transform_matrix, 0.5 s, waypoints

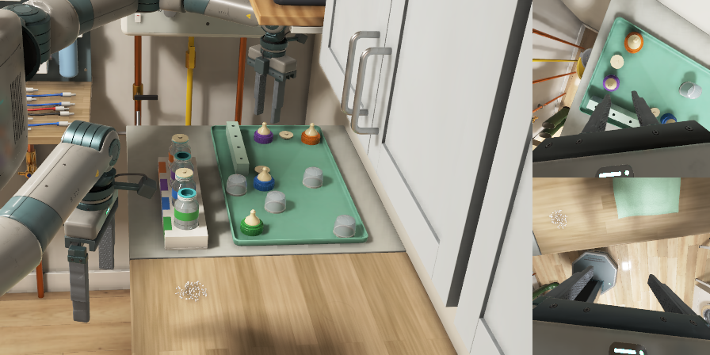R 375 -280 184, 0 0 -100, 0 -100 0, 128. L 560 603 97, -1 -1 -100, 77 -64 0, 49. Base. Camera 716 -1343 1052, -6 86 -51, 99 12 8
right matrix: 1.000 -0.001 -0.001 0.375 -0.001 -1.000 0.000 -0.280 -0.001 0.000 -1.000 0.184; gripper: 0.128
left matrix: 0.635 0.772 -0.008 0.560 0.772 -0.635 -0.013 0.603 -0.015 0.002 -1.000 0.097; gripper: 0.049
base: 0.000 0.000 0.000

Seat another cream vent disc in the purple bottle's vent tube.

right matrix: 1.000 -0.001 -0.003 0.375 -0.001 -1.000 0.001 -0.280 -0.003 -0.001 -1.000 0.183
left matrix: 0.698 0.716 -0.001 0.611 0.716 -0.698 0.002 0.665 0.000 -0.002 -1.000 0.075
